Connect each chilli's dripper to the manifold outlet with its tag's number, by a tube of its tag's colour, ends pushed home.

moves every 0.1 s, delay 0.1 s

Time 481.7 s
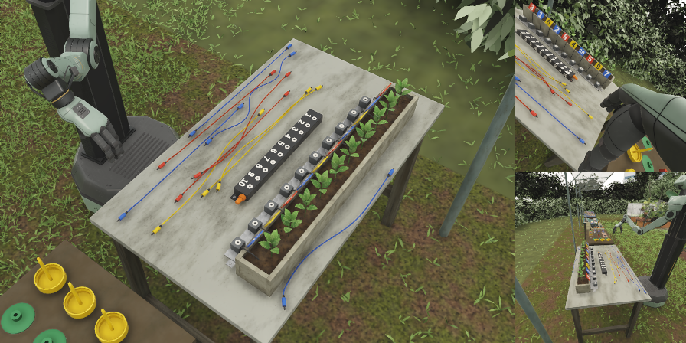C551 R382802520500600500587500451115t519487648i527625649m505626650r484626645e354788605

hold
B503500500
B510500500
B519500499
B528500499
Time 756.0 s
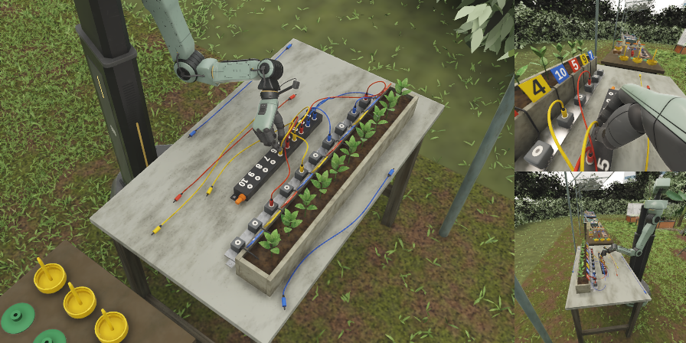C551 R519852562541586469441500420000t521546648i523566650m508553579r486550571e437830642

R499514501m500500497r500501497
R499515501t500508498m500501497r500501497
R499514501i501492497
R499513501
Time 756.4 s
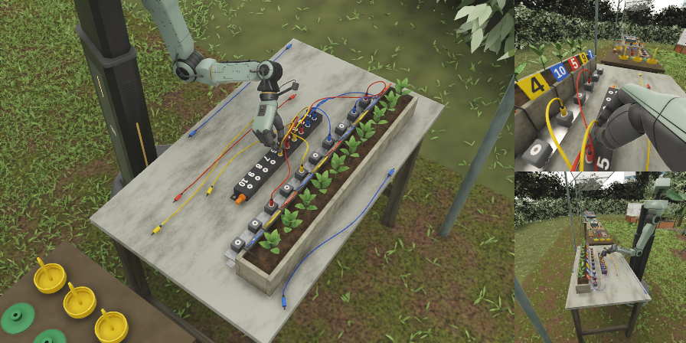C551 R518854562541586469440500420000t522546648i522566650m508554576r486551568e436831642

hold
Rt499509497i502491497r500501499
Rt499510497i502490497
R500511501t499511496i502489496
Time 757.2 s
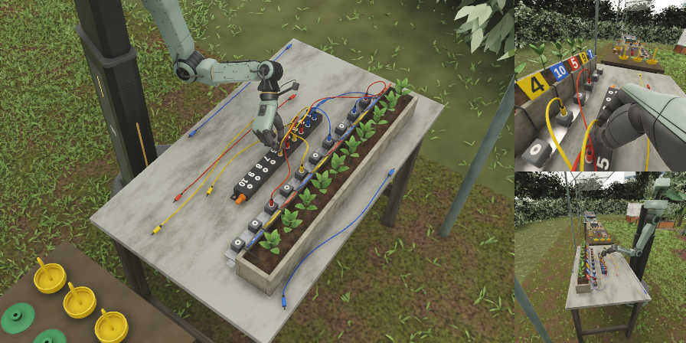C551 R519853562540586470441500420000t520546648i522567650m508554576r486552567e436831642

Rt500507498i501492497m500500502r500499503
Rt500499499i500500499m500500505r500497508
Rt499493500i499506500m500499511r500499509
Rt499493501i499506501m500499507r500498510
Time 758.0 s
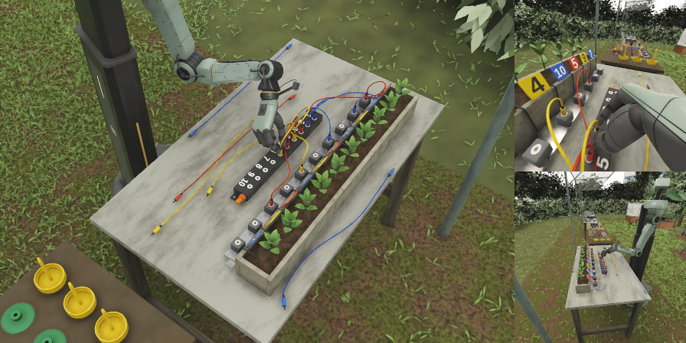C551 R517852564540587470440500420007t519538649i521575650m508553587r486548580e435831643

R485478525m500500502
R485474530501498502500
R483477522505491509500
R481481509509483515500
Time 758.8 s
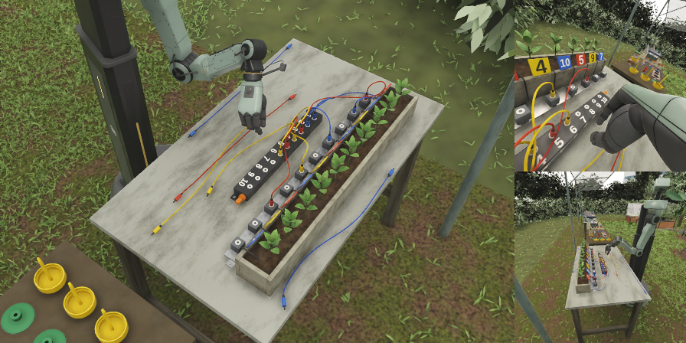C551 R500840570513599495476499403007t520538649i521575651m508553589r486548580e433831641

R481507475503477522500
R481508476500477522500
R482508477498477521500
R482508478496477521500
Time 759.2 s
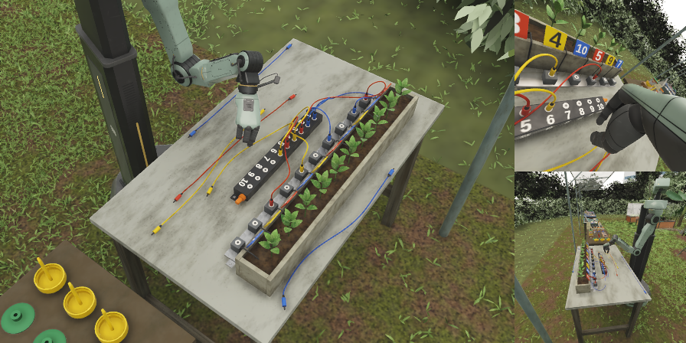C551 R489844558477597495516499401007t520538649i521575651m508553589r486548580e434830636

R481508479494477521500
R480509480492476520500
R479510480491476519500
R479510480489476518500
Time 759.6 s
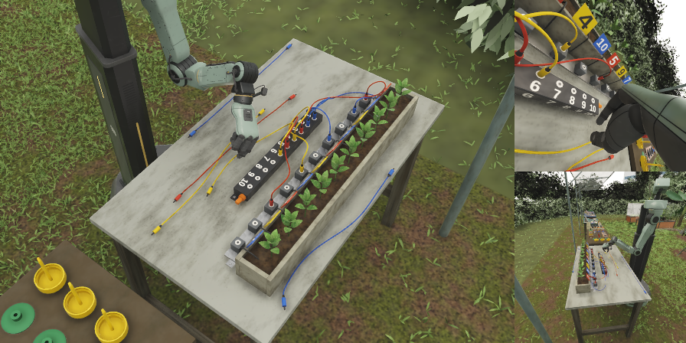C551 R480847549456587476547499412007t520538649i521575651m508553589r486548580e429832639

R478510481487476516500
R477510482486475514500
R477511482486476513500
R478511483486477511500
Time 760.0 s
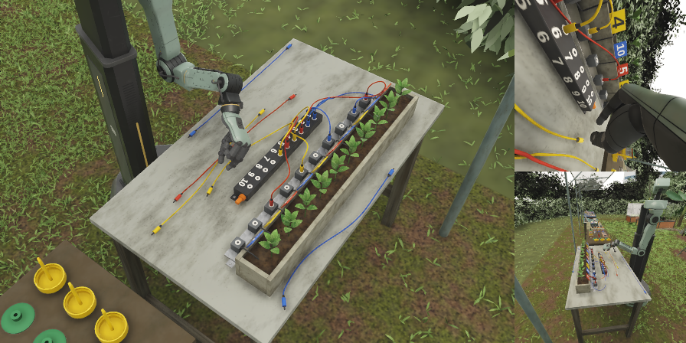C551 R470851539453568443576498435007t520538649i521575651m508553589r486548580e416834649

R480512485487478508500
R482512486489482505500
R483512487491485503500
R485513489494489502500
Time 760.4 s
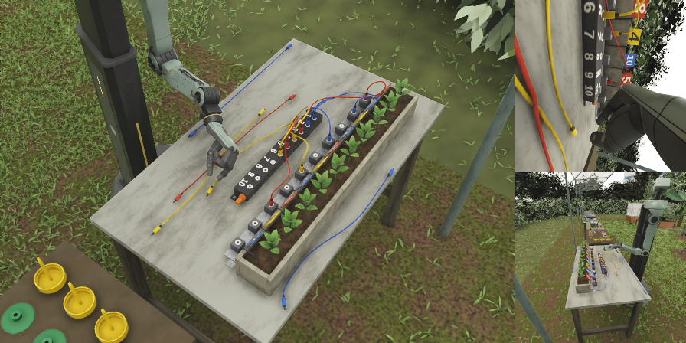C551 R463855531467552422591498460007t520538649i521575651m508553589r486548580e408835658

R489517492497495501500
R494515494
R498508498
hold
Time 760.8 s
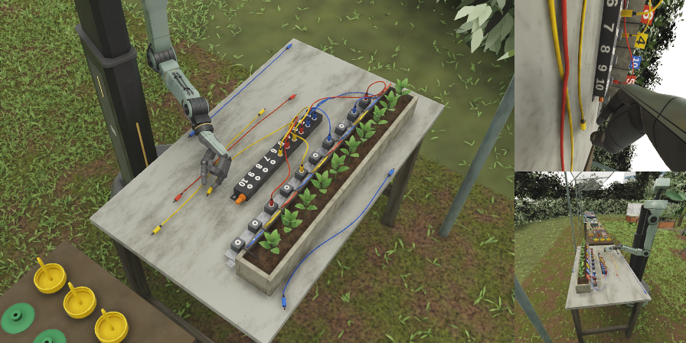C551 R459861528470550419593497464007t520538649i521575651m508553589r486548580e408835660

hold
hold
R501506500
R501513499
R501515499
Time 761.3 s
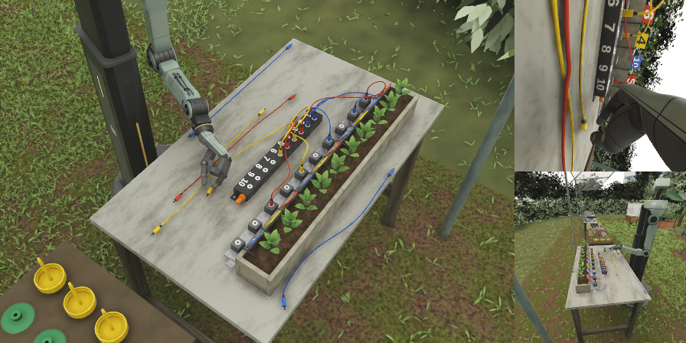C551 R460864528470550419593498464007t520538649i521575651m508553589r486548580e408835659

R500514500499500500500
R500512500
R500510500t500501500i501497500
R500505500i501497499
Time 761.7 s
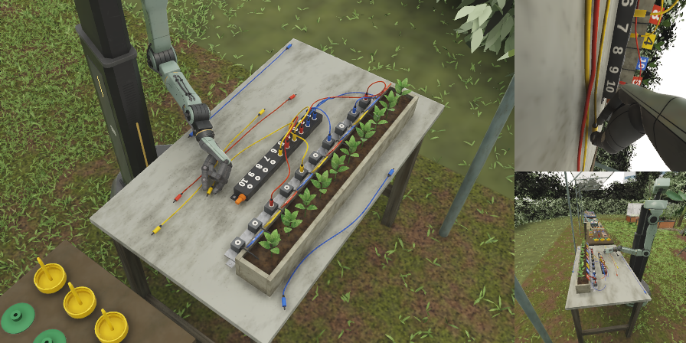C551 R460868528470549418593497464007t519538649i521575651m508553589r486548580e408835659

R500504501t501505499i501493498m500500499r500500498
Rt502509498i502489497m500500496r500500496
Rt502510497i502488497
R499504501m500500496r500500496
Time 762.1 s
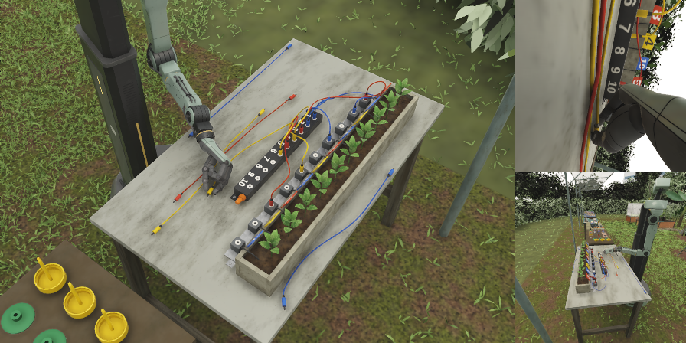C551 R460868528470549418593496464000t519543648i521572650m508553587r486549577e408835659

Rm500500496r500500497
Rm500500496r500500497
R498503501t500505499m500500496r500501497
R498501501m500500496r500501497
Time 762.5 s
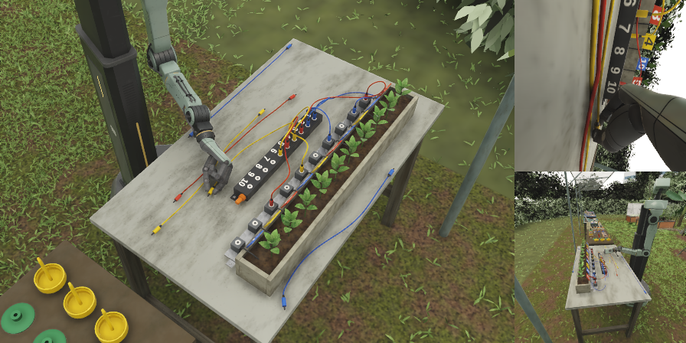C551 R460868528470549418593496464000t520544647i521571650m508553582r486549573e408835660

R499498501r500501497
R499494500i502490497m500500497r500501497
R500489500i501493498m500501497r500501497
R500485500t500503499i500497499r500501498
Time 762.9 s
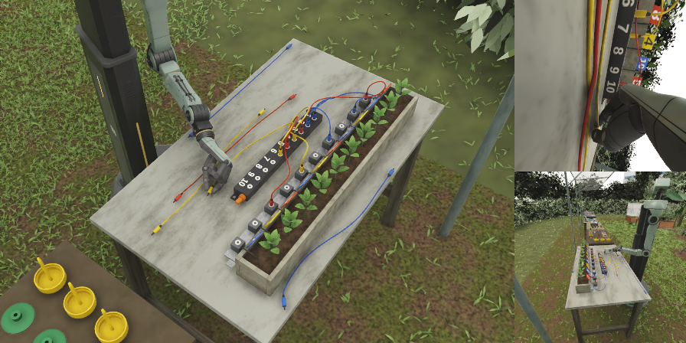C551 R460866528470549418593497464000t519543648i522569650m508553577r486550569e408835660

R500483500t500502500i500498500m500500501r500501500
R500483500r500500502
R500490500m500499503
Rt501504499i501495499r500499502
